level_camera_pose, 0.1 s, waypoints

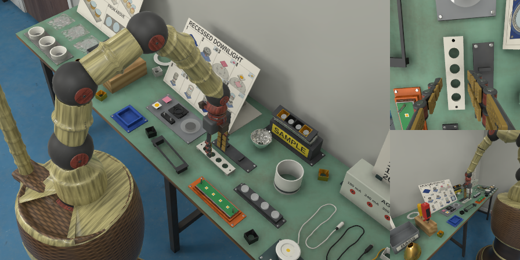R 64 1422 1192, 0 100 -1, 77 1 64, 50. Base. Camera 2287, -1 74 67, 100 1 0
R516856548500600499577501564050 B500500500

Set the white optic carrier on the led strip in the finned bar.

R516863548500600499577501564050
